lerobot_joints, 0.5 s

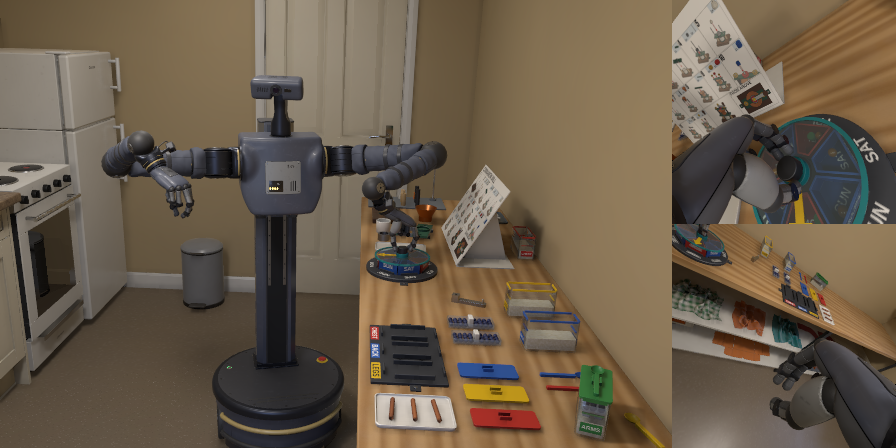R joints 102 79 -80 102 116 -75 -26, 480 -341 233, 2 6 -100, 62 78 6, 15, tips 15 32 124, 23 62 126, 7 62 125, -10 40 66, -22 39 59. L joints 109 58 -116 122 77 -110 153, 426 349 78, 0 0 -100, 7 -100 0, 34, tips 15 -22 124, 24 -71 126, 7 -71 125, -10 -40 66, -21 -39 60. Torso joints 649. Base. Camera 2262 -282 744, -93 21 -29, 21 98 3
{"right_j1.pos": 101.7, "right_j2.pos": 78.8, "right_j3.pos": -79.8, "right_j4.pos": 101.9, "right_j5.pos": 115.6, "right_j6.pos": -74.7, "right_j7.pos": -25.6, "right_grip.pos": 16, "right_thumb_x.pos": 14.6, "right_thumb_y.pos": 31.9, "right_thumb_z.pos": 124.4, "right_index_x.pos": 23.5, "right_index_y.pos": 61.8, "right_index_z.pos": 125.9, "right_middle_x.pos": 6.6, "right_middle_y.pos": 61.8, "right_middle_z.pos": 125.2, "right_ring_x.pos": -10.0, "right_ring_y.pos": 39.9, "right_ring_z.pos": 65.7, "right_little_x.pos": -21.7, "right_little_y.pos": 38.9, "right_little_z.pos": 59.4, "left_j1.pos": 108.9, "left_j2.pos": 58.5, "left_j3.pos": -115.6, "left_j4.pos": 121.6, "left_j5.pos": 77.2, "left_j6.pos": -110.4, "left_j7.pos": 153.2, "left_grip.pos": 35, "left_thumb_x.pos": 15.2, "left_thumb_y.pos": -22.2, "left_thumb_z.pos": 124.4, "left_index_x.pos": 24.3, "left_index_y.pos": -71.2, "left_index_z.pos": 125.8, "left_middle_x.pos": 6.6, "left_middle_y.pos": -70.6, "left_middle_z.pos": 125.1, "left_ring_x.pos": -9.7, "left_ring_y.pos": -40.5, "left_ring_z.pos": 65.8, "left_little_x.pos": -21.4, "left_little_y.pos": -38.8, "left_little_z.pos": 59.7, "t1.pos": 649.3, "forward.pos": 0.0, "left.pos": 0.0, "turn_left.pos": 0.0}

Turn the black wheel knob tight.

{"right_j1.pos": 101.6, "right_j2.pos": 78.8, "right_j3.pos": -79.8, "right_j4.pos": 101.9, "right_j5.pos": 115.6, "right_j6.pos": -74.7, "right_j7.pos": -25.7, "right_grip.pos": 16, "right_thumb_x.pos": 14.6, "right_thumb_y.pos": 31.8, "right_thumb_z.pos": 124.4, "right_index_x.pos": 23.4, "right_index_y.pos": 61.8, "right_index_z.pos": 125.9, "right_middle_x.pos": 6.6, "right_middle_y.pos": 61.9, "right_middle_z.pos": 125.1, "right_ring_x.pos": -10.0, "right_ring_y.pos": 40.0, "right_ring_z.pos": 65.9, "right_little_x.pos": -21.5, "right_little_y.pos": 38.9, "right_little_z.pos": 59.4, "left_j1.pos": 108.9, "left_j2.pos": 57.3, "left_j3.pos": -116.2, "left_j4.pos": 119.9, "left_j5.pos": 79.8, "left_j6.pos": -111.0, "left_j7.pos": 156.8, "left_grip.pos": 26, "left_thumb_x.pos": 15.2, "left_thumb_y.pos": -27.2, "left_thumb_z.pos": 124.4, "left_index_x.pos": 23.3, "left_index_y.pos": -64.2, "left_index_z.pos": 124.8, "left_middle_x.pos": 6.6, "left_middle_y.pos": -65.6, "left_middle_z.pos": 125.1, "left_ring_x.pos": -9.7, "left_ring_y.pos": -40.5, "left_ring_z.pos": 65.0, "left_little_x.pos": -21.4, "left_little_y.pos": -38.8, "left_little_z.pos": 59.6, "t1.pos": 649.9, "forward.pos": 0.0, "left.pos": 0.0, "turn_left.pos": 0.0}
